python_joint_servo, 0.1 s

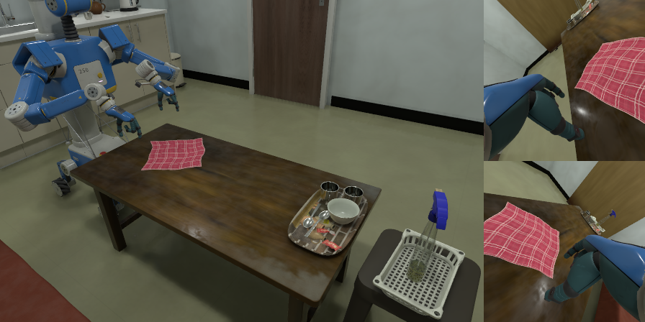R joints 42 53 -33 106 50 -73 30, 617 -195 147, 1 0 -100, 96 28 1, 54, tips 15 0 124, 16 94 126, 6 44 75. L joints 48 39 -43 117 27 -106 75, 556 111 149, 1 1 -100, -96 -28 -1, 53, tips 16 0 125, 15 -92 125, 7 -44 74. Torso joints 303. Base. Camera 1740 -977 768, -48 70 -52, 84 55 -4
right.servo_j([0.726, 0.924, -0.571, 1.842, 0.876, -1.277, 0.525])
right.gripper.move(0.054)
right.move_thumb(0.015, 0.000, 0.124)
right.move_index(0.016, 0.094, 0.126)
right.move_middle(0.006, 0.044, 0.075)
left.servo_j([0.831, 0.677, -0.757, 2.040, 0.478, -1.845, 1.309])
left.gripper.move(0.053)
left.move_thumb(0.016, 0.000, 0.125)
left.move_index(0.015, -0.092, 0.125)
left.move_middle(0.007, -0.044, 0.074)
torso.move(0.303)
base.move(0.000, 0.000, 0.000)

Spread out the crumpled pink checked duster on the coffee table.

right.servo_j([0.721, 0.904, -0.587, 1.761, 0.915, -1.191, 0.398])
right.gripper.move(0.047)
right.move_thumb(0.015, 0.005, 0.124)
right.move_index(0.015, 0.091, 0.125)
right.move_middle(0.006, 0.044, 0.074)
left.servo_j([0.842, 0.587, -0.820, 1.984, 0.392, -1.894, 1.400])
left.gripper.move(0.050)
left.move_thumb(0.016, -0.001, 0.125)
left.move_index(0.015, -0.087, 0.125)
left.move_middle(0.007, -0.044, 0.075)
